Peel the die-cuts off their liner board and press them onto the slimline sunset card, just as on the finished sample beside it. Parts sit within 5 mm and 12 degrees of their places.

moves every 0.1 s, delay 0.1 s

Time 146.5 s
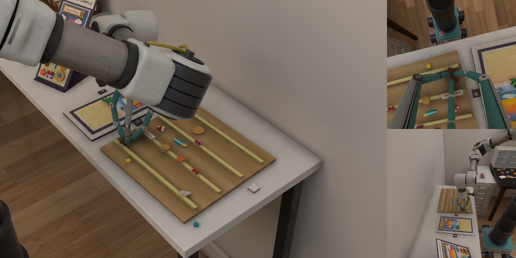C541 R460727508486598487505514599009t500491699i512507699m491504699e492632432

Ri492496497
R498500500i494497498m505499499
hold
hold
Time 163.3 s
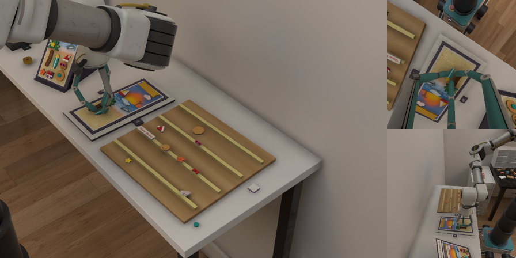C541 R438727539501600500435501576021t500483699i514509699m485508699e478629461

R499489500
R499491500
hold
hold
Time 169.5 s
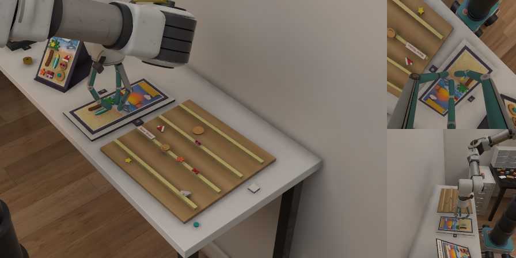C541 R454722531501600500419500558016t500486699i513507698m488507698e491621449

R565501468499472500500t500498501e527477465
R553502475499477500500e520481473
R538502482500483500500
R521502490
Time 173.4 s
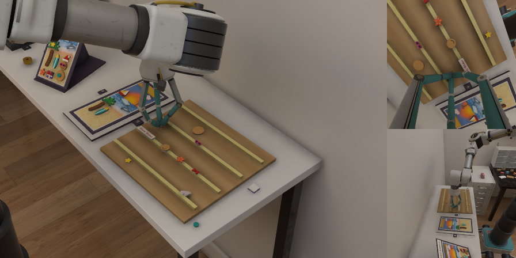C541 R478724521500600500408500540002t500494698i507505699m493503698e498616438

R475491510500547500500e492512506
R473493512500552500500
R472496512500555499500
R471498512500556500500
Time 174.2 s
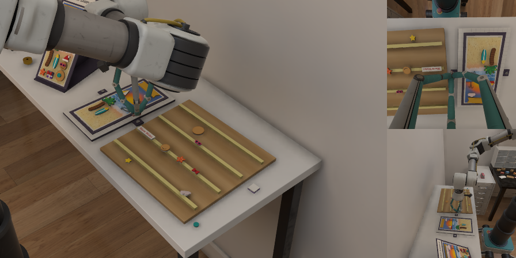C541 R461721528500600499500501600002t500494698i507505699m493503698e489628444

R472500513501556500500e479524508
R472501512501556500500
R473502512500555500500
R474504511500552500500
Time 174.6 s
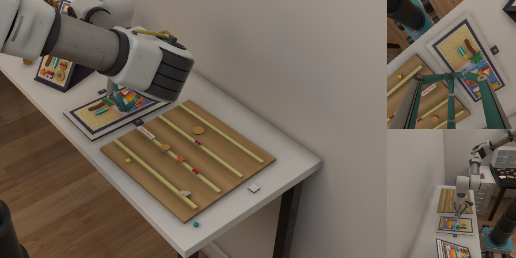C541 R453722532500600500558500582002t500494698i507505699m493503698e482636446

R478505509500542500500
R484507506500531499500
R491505503500518499500
R495503501
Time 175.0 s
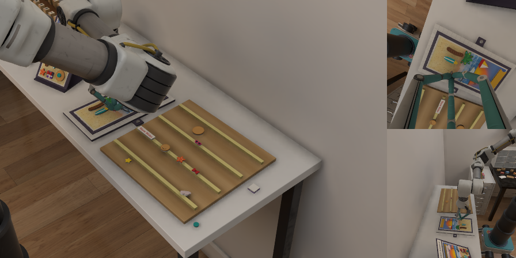C541 R447724534500600499585500553002t500494698i507505699m493503698e476642448

hold
hold
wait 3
R500501500
R500504500
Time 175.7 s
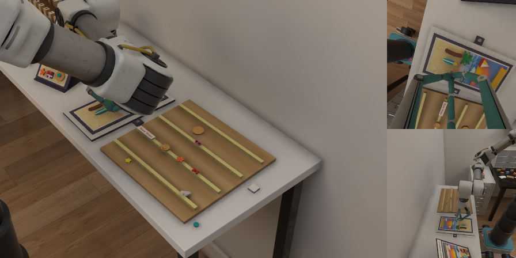C541 R447724534500600499586500551002t500494698i507505699m493503698e475643448

R501506501
R501507501
R500506501
R500506500
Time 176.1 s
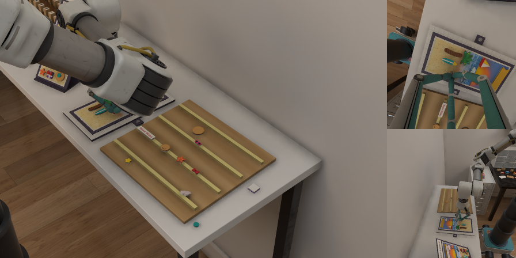C541 R448726534500600499586500551002t500494698i507505699m493503698e474643448

R499504500e502499500
Rm508496497
Rt500502499i496497498m505498498
R499500500t500496501i501500500m498502500
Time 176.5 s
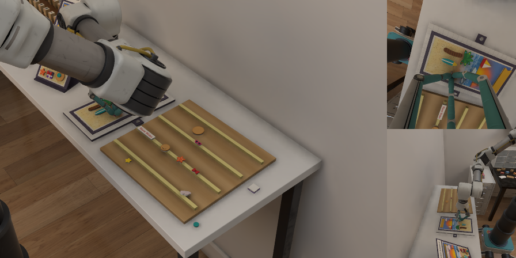C541 R448728534500600500586500551002t500494698i507505699m493503698e475643448

Rt500492501i505503500m494504501
Rt500491502i506503501m493505502
Ri505503501
hold
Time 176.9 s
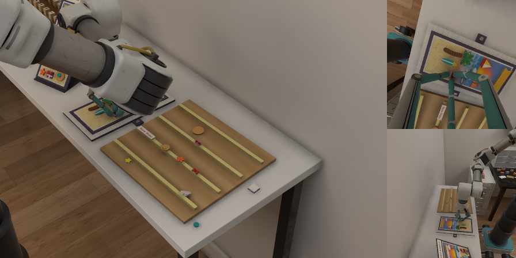C541 R448728534500600499586500551016t500485700i512507699m488507699e475643448

R499497500
R499494500
R499491500
R499489500
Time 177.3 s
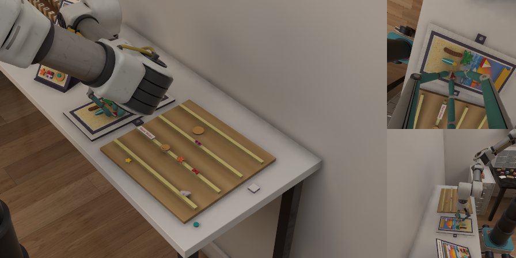C541 R448727534500600499586500551018t500484700i513508699m487508700e475643448

R498491501
hold
hold
hold
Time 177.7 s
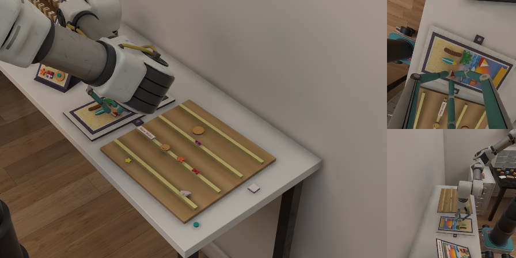C541 R448725534500600499586500551018t500484700i513508699m487508700e476642448

R499499500
hold
R497499501500500503500t500496500i504502500m497502500
R494500503500500507500
R492500505500501511500
R490500505500501513500
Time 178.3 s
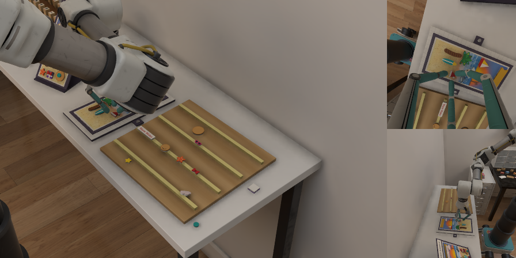C541 R447725535496600499586504551025t500481700i516509699m484509700e476642448

R491502505501500511500
R494504503
R496505501
R498504501500500501500
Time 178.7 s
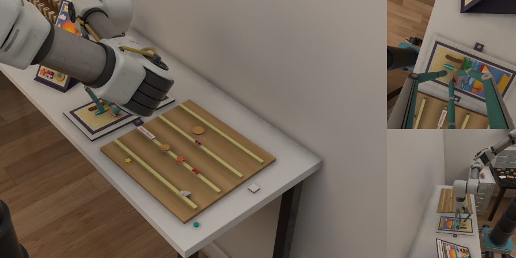C541 R444726536485599500585513551026t500481700i517510699m484510700e475643447

R499503500
hold
R499501500
hold
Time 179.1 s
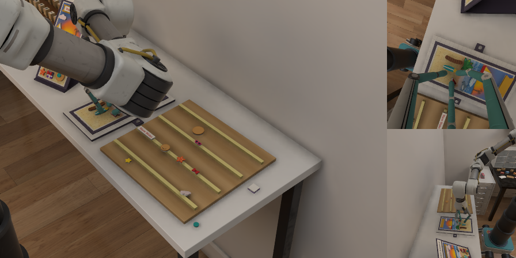C541 R444727536484599500585513551025t500481700i517510699m484509699e475643447

hold
Rm499501500
hold
R498501500m498501500
hold
R499501500
R499501500
Rm498501501
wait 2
R498498500m497502502
R499496500
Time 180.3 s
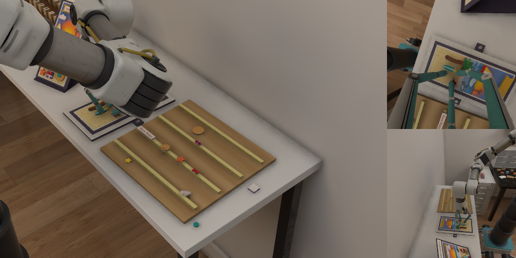C541 R444727536485599500585513551026t500481700i517510699m484509699e475644447

R505495498
R511496496
R511499496m501500500
R507502497m502499499
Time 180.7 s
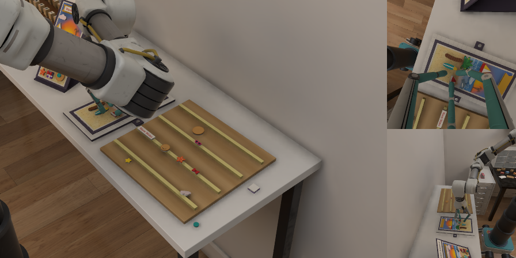C541 R446726535484599500585513551028t500481700i517510699m481511700e476643446

R502504499
R500504500
R498502500
R497500501
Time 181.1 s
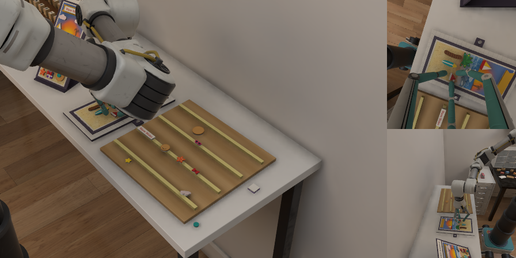C541 R447727535484599500585514551026t500481700i517510699m483510699e476643446

R496499501
R496499501
hold
hold
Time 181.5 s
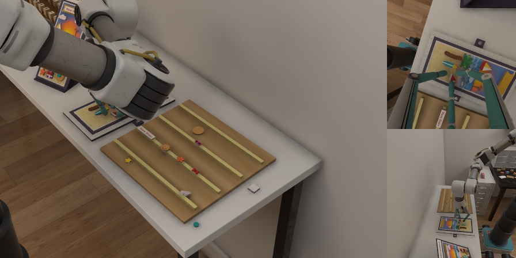C541 R446727535484599500585513551026t500481700i517510699m483510699e476644446

R500494500
R502490499
R502489499500500495500e505493501
R500492498500500490500
R498496498500500487500
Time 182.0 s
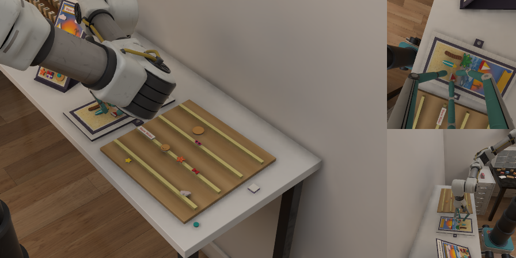C541 R447725535487599500585511551026t500481700i517510699m483510699e477642446

R497498499500500488500
R498499499500500491500
hold
hold
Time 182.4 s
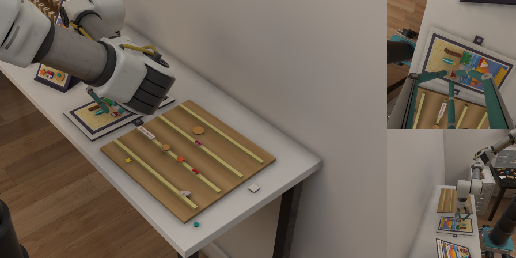C541 R448725534499600500586501551026t500481700i517510699m483510699e476642448

hold
hold
R503495495499497500500
R509492489499494500500
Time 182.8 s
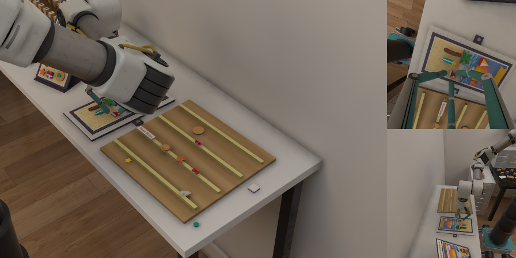C541 R448724534500600500586500551026t500481700i517510699m483510699e476642447

R522490477500487500500
R532491466500480500500
R541493458500475500500e536482457
R544496453500473500500e536479453
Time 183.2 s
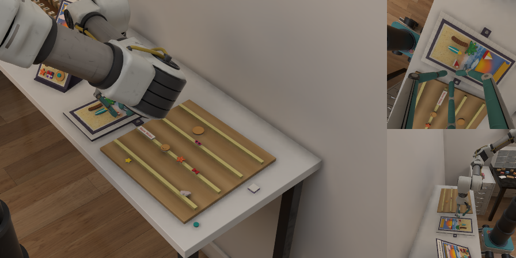C541 R457722525500600500575500566026t500481700i517510699m483510699e484639438

R546498452500472500500e534477451
R546498451500471500500e530476450
R545498452500471500500e526476451
R543497455500473500500e522476454
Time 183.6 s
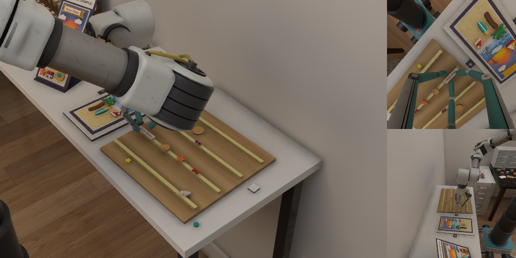C541 R472721510500600501551499586026t500481700i517510699m483510699e494631422

R534497463499478500500
R524497474499484500500
R512498485
hold
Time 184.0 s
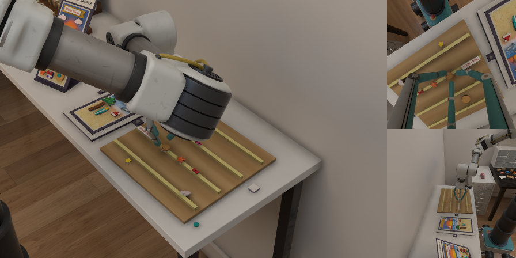C541 R481721500500600500532500595026t500481700i517510699m483510699e498626413

hold
hold
R499499500500500500500
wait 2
R500506501500500499500
R500513501
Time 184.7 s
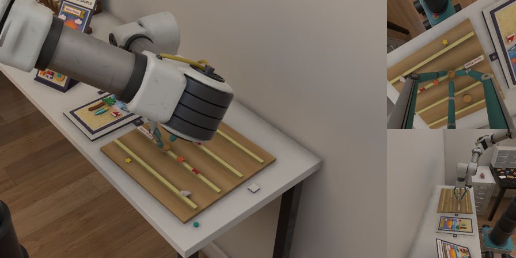C541 R482721499500600500531500595026t500481700i517510699m483510699e498626412

R500516501499501498500
R500513501
R499508500500500499500
R498504500
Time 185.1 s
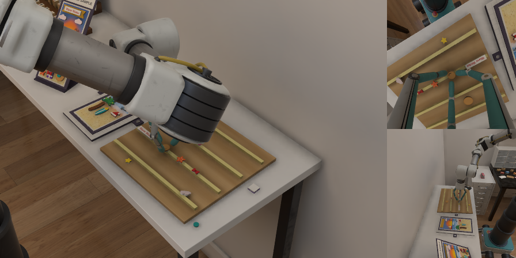C541 R483726499501600499532500595026t500481700i517510699m483510699e497628413

hold
R499500500500500500500
hold
Rt500506500i496498500m504497500
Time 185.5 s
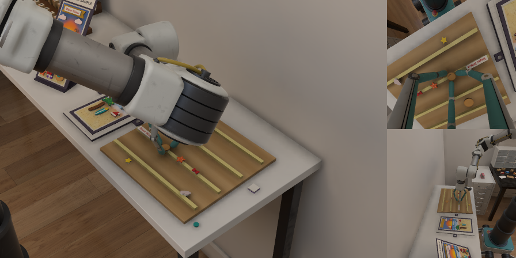C541 R483726499501600500531500595026t500481700i517510699m483510699e497628413

hold
Rt500506499i496498500m504497500
Rt500503499i499499500m501499500
Rt500508497i493496497m508496497
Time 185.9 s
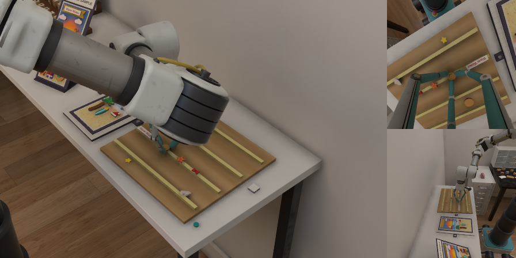C541 R483726499501600500531500595019t500485700i514508700m486508700e497628413

Rt500508497i491495496m510495496
Ri491495497
Rt500505499
Rt500506499i492496498m508496498
Rt500507498i491495497m509495497
Rt500508497i489494496m511494496
Rt500509496i488493495m512493495
Rt500510497i487493495m513492495
R498497500t500511496i485492494m515492494
R497492501
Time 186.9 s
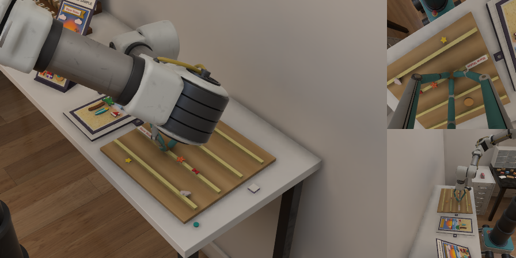C541 R483726499501600500531500595011t500489698i511506698m489506699e497628413

R493489505500502500500
R486487510500505500500
R473490521500510500500
R460492531500515500500e489512531
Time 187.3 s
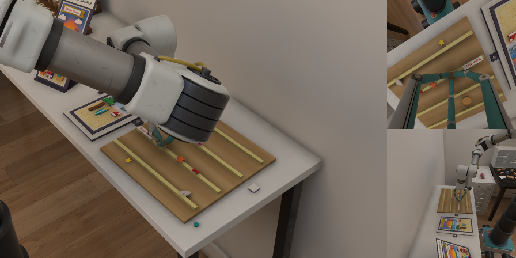C541 R479723502501600500535500594011t500490698i511506698m489506699e497629415

R450494539500519500500e484516540
R446495542500521500500
R444497544500522500500
R443499544500522500500
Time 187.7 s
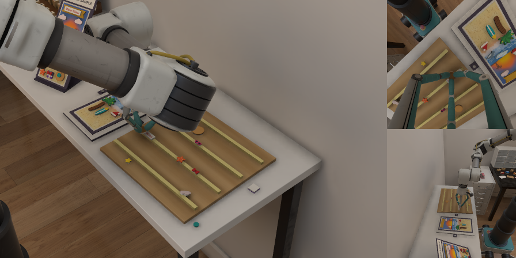C541 R463721515501600499555500584011t500490698i511506698m489506699e490634429

R443502543500521500500
R446503541501520500500e466518543
R456505533501516500500
R468506524501512500500
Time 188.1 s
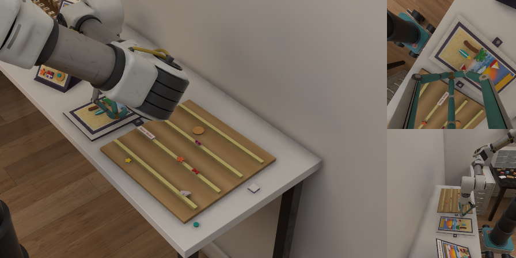C541 R447723528500600499572500569011t500490698i511506698m489506699e480641444

R482505513
R491502507
hold
hold
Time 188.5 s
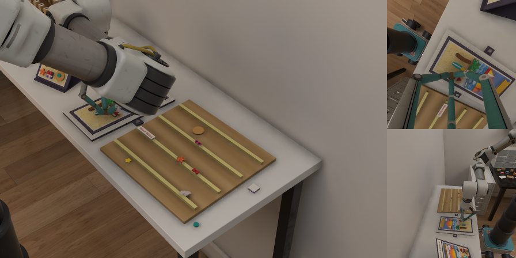C541 R442724531500600500576500565011t500490698i511506698m489506699e476642447

hold
R499502500
R500505500
R501507499
R501507500
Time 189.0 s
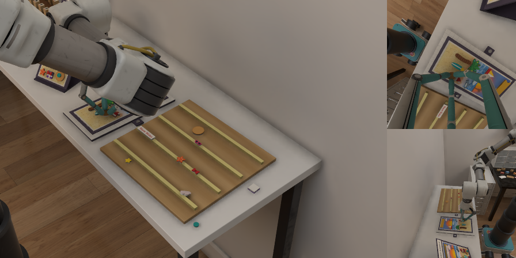C541 R443725531500600500576500565011t500490698i511506698m489506699e476643447

R500507500
R499506500
hold
R499502500i486492494m514492494
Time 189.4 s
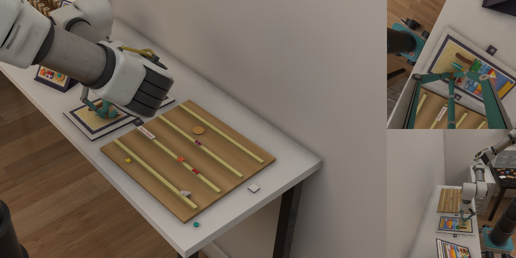C541 R443727531500600500576500565011t500490698i511506698m489506699e475643447

Rt500507498i490494496m510494496
Rt500498500i499499499m501499499
Rt500493501i505503501m495503501
Rt500492501i506503501m494504501
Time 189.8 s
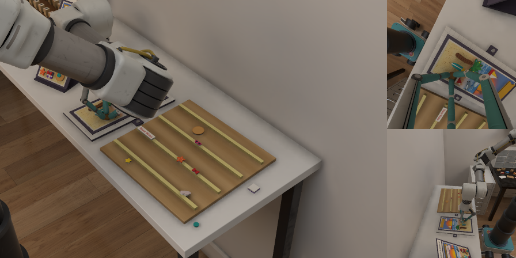C541 R443728531500600500576500565012t500487698i511506698m489506698e475643446

hold
Ri502501501
R499497501
R499494501
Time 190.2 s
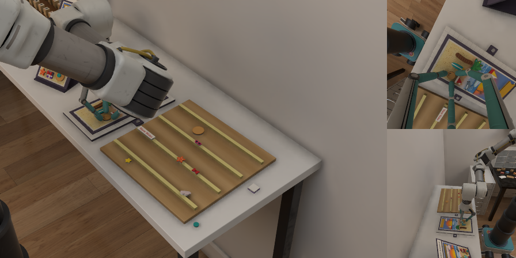C541 R443728531500600500576500565025t500481699i516509700m484509699e475643446

R499491501m501500500
R498489500
hold
hold
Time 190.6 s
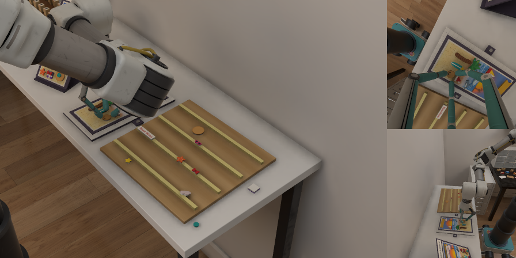C541 R443725531500600500576500565024t500481699i516509700m484509699e476643447

R499498500
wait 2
R498503499500498501500
R498507498500497501500
R498510498
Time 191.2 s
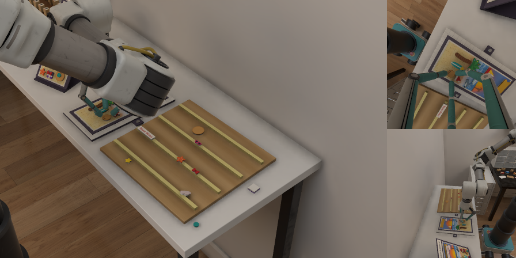C541 R443725531500600500575500566024t500481699i516509700m484509699e476643446

R499509499
R499506500
R499504501
hold
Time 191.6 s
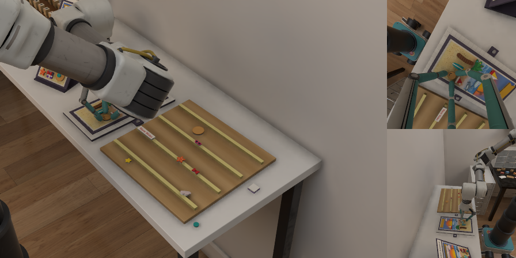C541 R443728531499600500574501567024t500481699i516509700m484509699e475644446

hold
R499499500
Rt500502500i497499500m502498500
Rt500504500i495498500m504497500
Rt500504500i495497500
